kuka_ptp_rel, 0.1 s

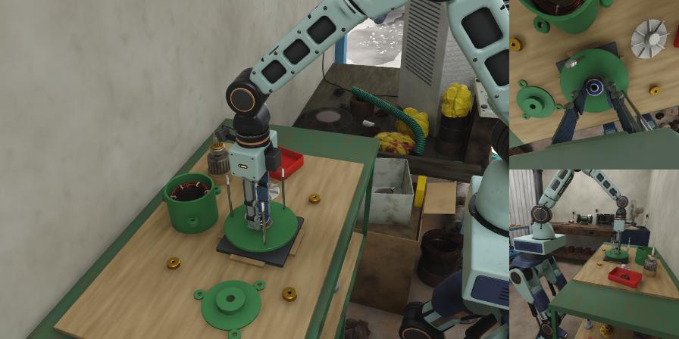R joints -24 29 -16 105 11 47 6, 500 92 77, 1 0 -100, -6 -100 0, 38. Torso joints 375. Base. Camera 203 735 683, 35 -75 -57, -92 -37 -7

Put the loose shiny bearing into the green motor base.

PTP_REL {A1 -0.16, A2 -0.35, A3 -0.11, A4 0.16, A5 -0.15, A6 0.00, A7 0.18}
GRIP(53.9)
